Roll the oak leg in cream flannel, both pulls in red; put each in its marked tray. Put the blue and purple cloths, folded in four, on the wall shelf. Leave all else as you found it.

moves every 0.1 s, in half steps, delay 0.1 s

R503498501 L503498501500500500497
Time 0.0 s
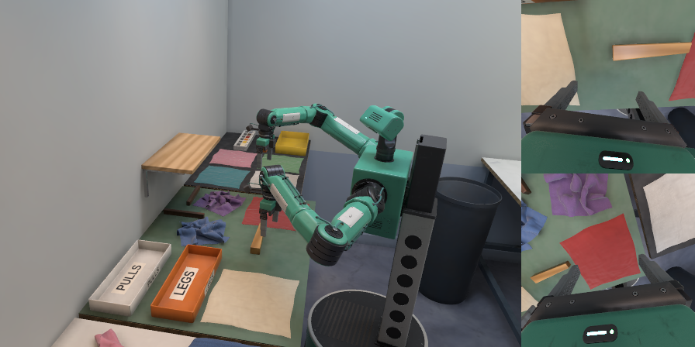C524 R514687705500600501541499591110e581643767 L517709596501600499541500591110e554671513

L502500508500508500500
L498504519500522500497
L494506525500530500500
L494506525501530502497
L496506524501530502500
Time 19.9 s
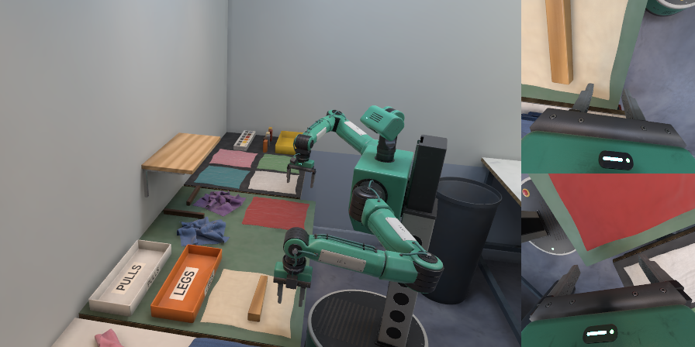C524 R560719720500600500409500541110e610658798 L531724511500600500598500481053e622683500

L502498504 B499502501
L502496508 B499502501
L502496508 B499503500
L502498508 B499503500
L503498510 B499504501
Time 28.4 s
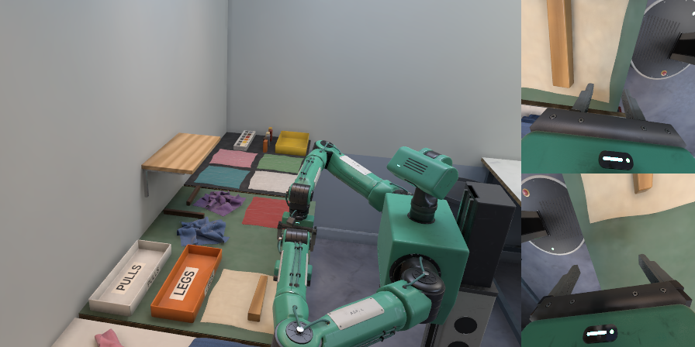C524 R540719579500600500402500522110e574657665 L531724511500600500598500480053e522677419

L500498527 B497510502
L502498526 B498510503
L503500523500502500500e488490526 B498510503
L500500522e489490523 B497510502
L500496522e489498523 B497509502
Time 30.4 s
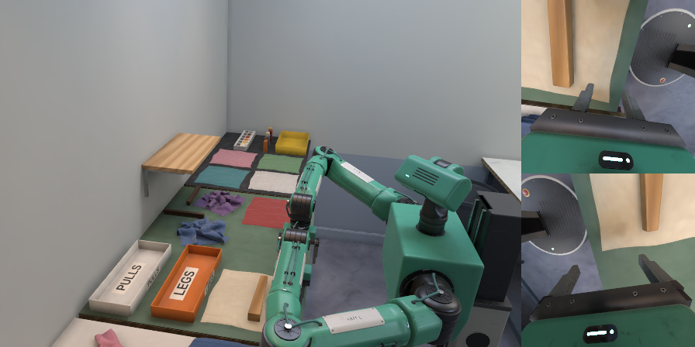C524 R540719560500600500402500520110e571657648 L531724511500600500598500480053e517675420

L503498505 B499502500
L502498504
L501500502
B500501501
hold
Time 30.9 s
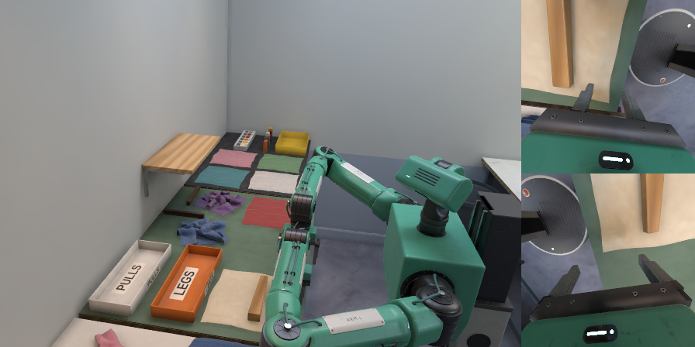C524 R540719560500600500402500519110e571657647 L531724512500600500598500480053e516675420

hold
hold
hold
R495518480500500500482 L497510499500500500497
R488536461500500500464 L493524495500500500496
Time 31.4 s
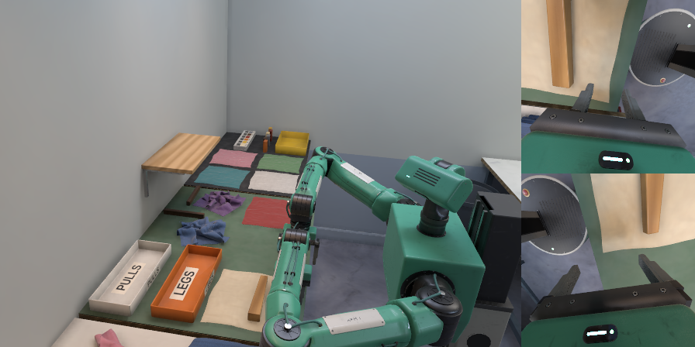C524 R539722557500600500402500519089e570658645 L530726511500600500598500480049e516676420

R486542458 L492528493500500500496
R488540461500500500478 L493526495
R489536470 L496524497501498502496
R492532475501500502482 L496524497
R495530480 L499522498500500500496
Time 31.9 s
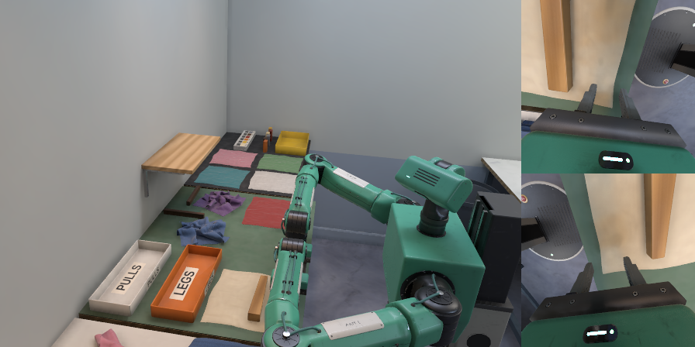C524 R536732548500600500402500519038e560663637 L528733510500600500598500481042e517680418

R496526488 L499520498
R499524494 L500518500
R502522499e496508497 L500518500
R503518501 L502518499
R502516499 L502518499
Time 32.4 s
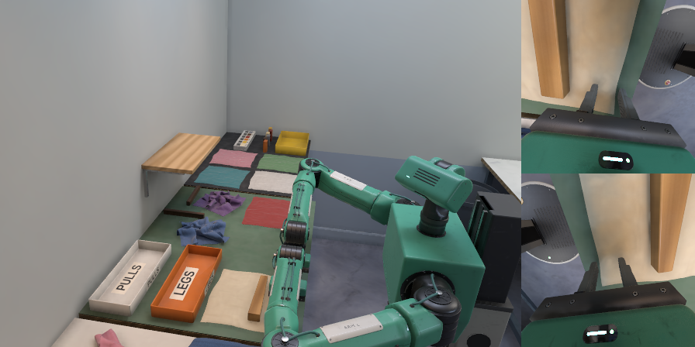C524 R535739547500600500402500519038e558666635 L528739510500600500598500481038e517684418

R502514499 L503516501
R502512499 L501514502
R503506501 L502508499
hold
hold
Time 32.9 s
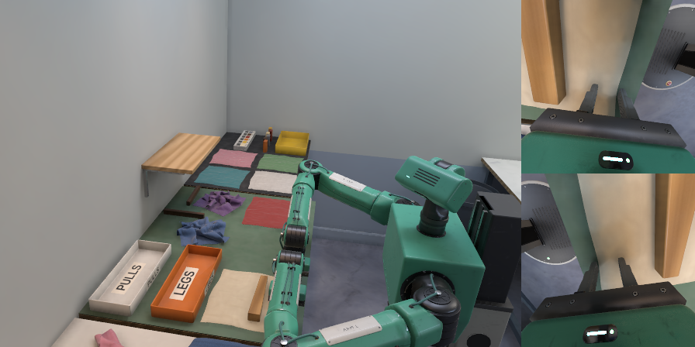C524 R535742547500600500402500519038e558668635 L528742510500600500598500481038e517686418

hold
R500502500 L501500502
R500504500 L501504502
hold
R502500499
hold
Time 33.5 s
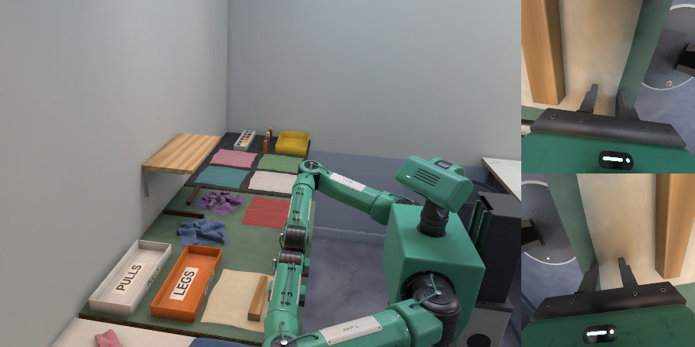C524 R535742547500600500402500519038e557668635 L528742510500600500598500481038e517686418

hold
R503502501
R503504501
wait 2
R502504499500500500496 L500500500500500500495
R500504500 L497500499
R496504502500500500496 L497500499500500500496
R496504502 L498500501
R496502502498500501496 L496500502500500500496
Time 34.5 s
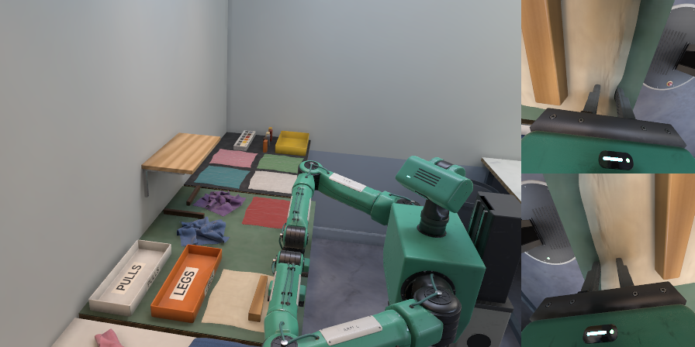C524 R535742547500600500402500519030e557669635 L527742510500600500598500481029e517686418

R496502502 L496500500
R496502500500500500496 L497500499500500500496
R496502500 L498500501
R496502502501500502496 L496500502500500500496
R496502502 L496500502
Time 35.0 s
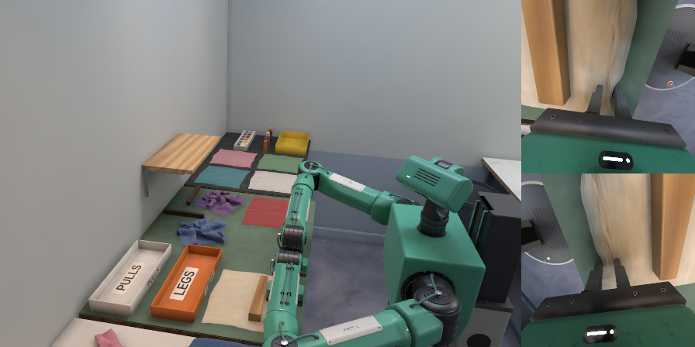C524 R533742547500600500402500519018e557669635 L526742510500600500598500481017e517686418

R496502502500500500496 L498500501500500500496
R495502503 L497500499
R496502502500500500496 L496500500500500500497
R496502502 L496500502
R496502500500500500497 L496502502498500501497
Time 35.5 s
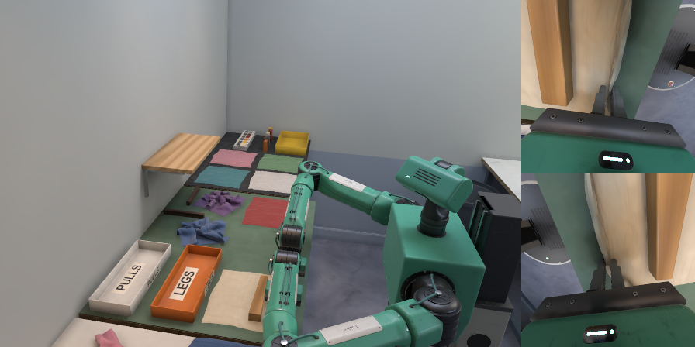C524 R532742547500600500402500519011e557669635 L525742511500600500598500481010e517686418

R496502500
R498502501499500503497 L498500501500500500497
L500500500
R500502500500500500500
hold
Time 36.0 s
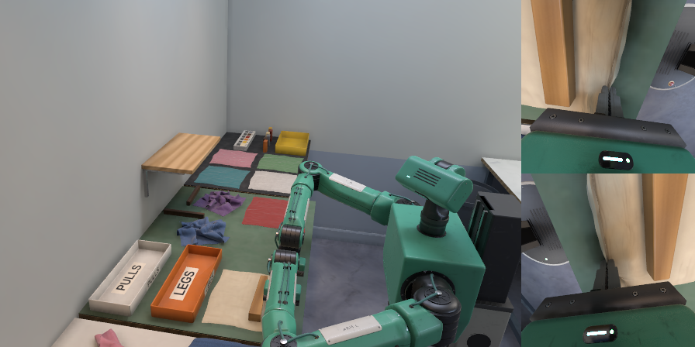C524 R531742547500600500402500519002e557669635 L524742511500600500598500481002e517686419

hold
R503502501500500500505 L502500499500500500505
hold
hold
hold
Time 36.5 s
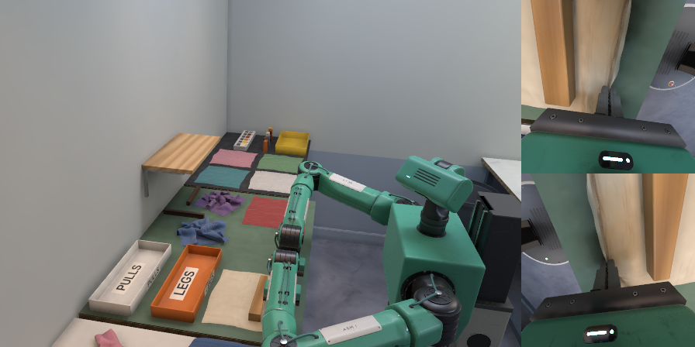C524 R531742547500600500402500519002e557669635 L524742511500600500598500481002e517686419

hold
R500490500499500498500 L500490500499500498500
R498480501497500495500 L498480501499500494500
R496474502499500494500 L496474502499500494500
R495474503499500494500 L495474503499500494500e498484501
R494476501499500494500 L494476501499500494500
R492478502499500494500 L492478502497500495500
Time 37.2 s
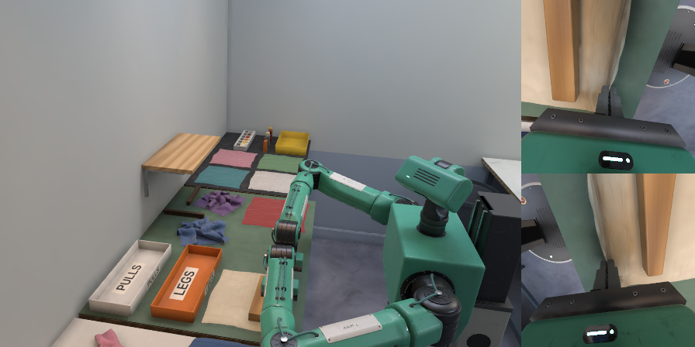C524 R530737548505600499402505519002e558667635 L523737511505600499598495481002e517682419

R490478503499500494500 L489480501497500495500
R487478502498500492500 L487478502498500492500
R486480503498500492500 L486478503500500491500
R484482503498500492500 L484482503498500492500
R484484503498500492500 L484484503498500492500
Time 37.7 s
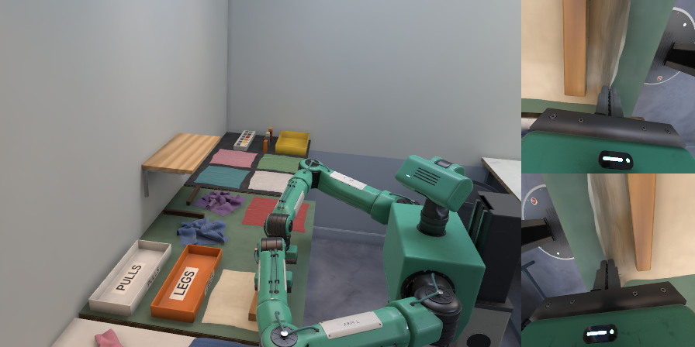C524 R525731549513599497403513519002e557666634 L518731512513599497597487481002e516681421

R482486504498500492500e496494493 L481486503498500492500
R482488504498500492500 L481488503498500492500
R481488503498500492500 L482488504497500490500
R480490505498500492500 L481490503498500492500
R478492506500500491500 L479492503498500492500
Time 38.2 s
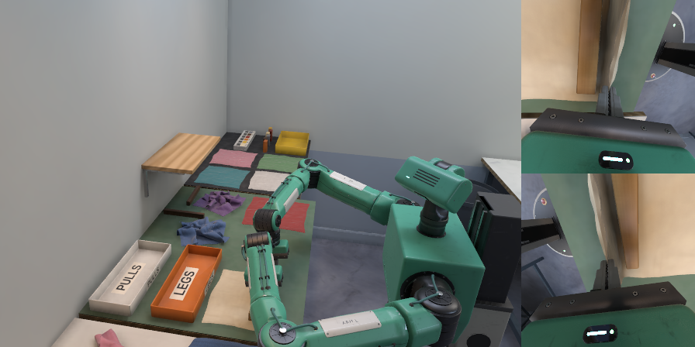C524 R520728550521598495404522519002e556666632 L512728513521598496596478481002e515681424

R479492503500500491500 L479494503498500492500e495496516
R479494503498500492500 L479494503498500492500
R488498504 L487496502
hold
hold
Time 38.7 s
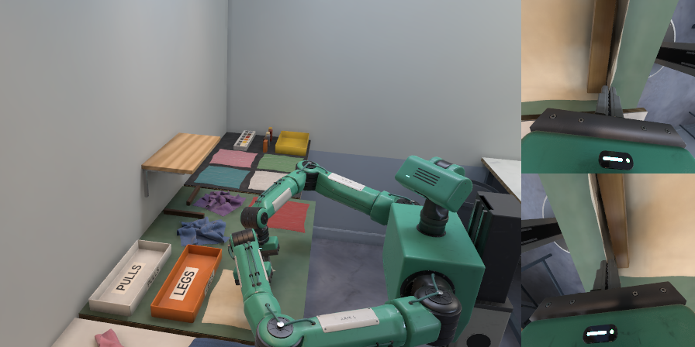C524 R515728551527596495406527519002e554667630 L508727514527596495594473481002e514680426

hold
hold
hold
hold
L499498498
hold
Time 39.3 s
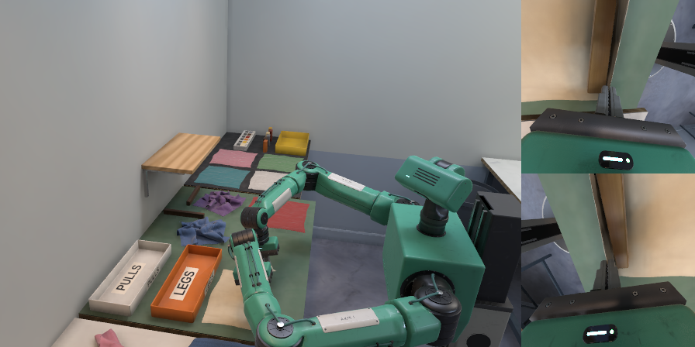C524 R515727551526596495406527519002e554667630 L508727514527596495594473481002e515680426

L502500499
R503498501
hold
hold
R492498502500500496500 L493498499498500496500
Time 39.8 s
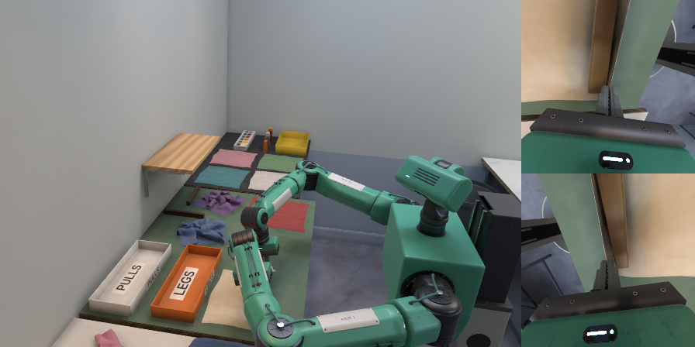C524 R515727551527596494406527519002e554667630 L508727514527596495594473482002e515680426

R482500504498500492500 L483498502498500492500
R480502505497498490500 L479502503497500490500
R482502504500498491500 L479504503497500490500
R482504504500500491500 L481504503498500492500
R482504504498500492500 L483504502498500492500
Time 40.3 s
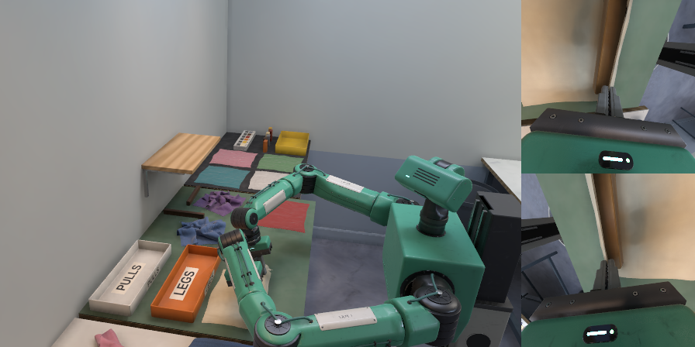C524 R510728552535594493408535518002e551669626 L502728515535594494592465482002e514682431

R484504503498500492500 L483506502496500493500
R484506503498500492500 L484508503496500493500
R482508504498500492500 L484508503498500492500e495496522
R485510505500500491500e487510478 L484508503498500492500e496492524
R487510504500500491500 L483510502498500492500e497496521
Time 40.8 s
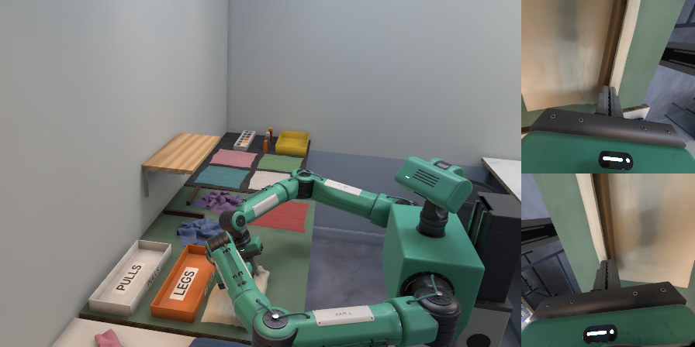C524 R504731553543590492412544518002e548673622 L497731516543590492588456483002e513682436

R486512503498500492500 L485514501498500492500e496498524
R486518503498500492500 L487518502498500492500e495504527
R487516504498500492500 L487516502498500492500
R493508504 L492508502
hold
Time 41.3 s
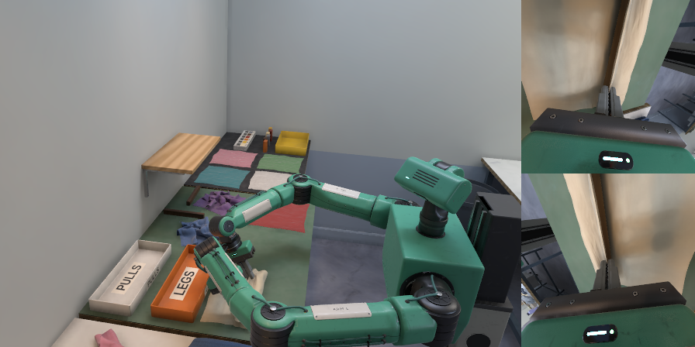C524 R500735553549587490415550517002e546676618 L493734517549587491585450484002e512683440

L504500498
hold
hold
hold
hold
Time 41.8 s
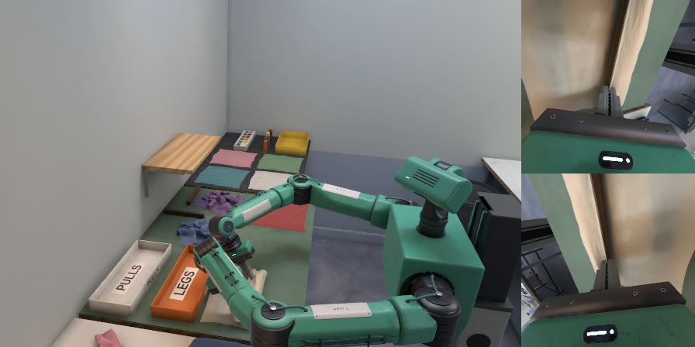C524 R500735553548587490415549517002e546676618 L493734517549587491585450484002e512683440

hold
R492500502501498502500 L491500500499502503500
R482500504502498504500 L481500503500502504500
R480500505503500505500 L481502503501500506500
R484500503501500506500 L483500502501500506500
R488500504501500506500 L487500502501500506500
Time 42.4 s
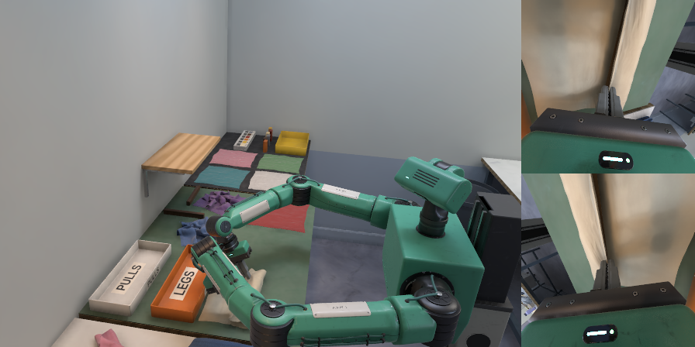C524 R496735554546589491413546517002e545676616 L489735517546589491587454483002e512682442

R491502504502500508500 L492502502501500506500
R495506503502500508500 L494506501502500508500
R496510502502500508500 L496510500501500511500
R498514501503500510500e501496502 L497518499501500511500
R498516501502500508500 L500522500502500508500
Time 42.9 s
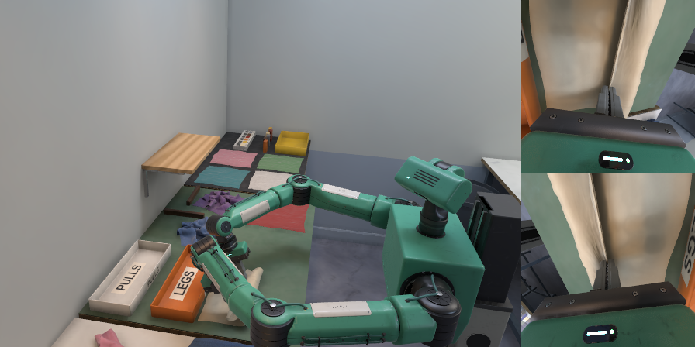C524 R494738555538592492410539517002e546675617 L487737518539592492590461482002e512682442

R500510500 L502514499
R503504501501500502500 L502504499501500502500
hold
hold
hold
